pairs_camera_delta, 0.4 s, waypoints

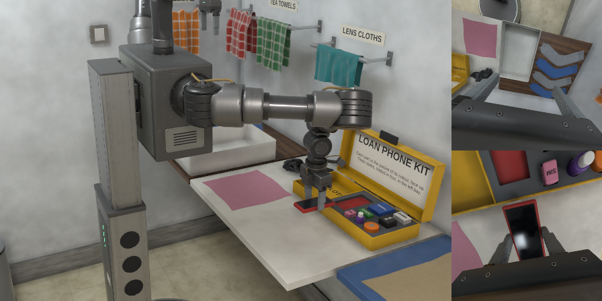R 289 168 1599, 3 91 42, 44 36 -82, 58. L -64 -487 1978, -1 92 39, -43 -36 83, 110. Base. Camera 1648, 1 -92 -39

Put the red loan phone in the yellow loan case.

R: position x=+103 y=-19 z=+48 rotation rx=+0.1 ry=+0.1 rz=-0.2 grip=-8 | L: position x=+0 y=+0 z=+0 | base forward=+0 left=+0 turn_left=+0.0
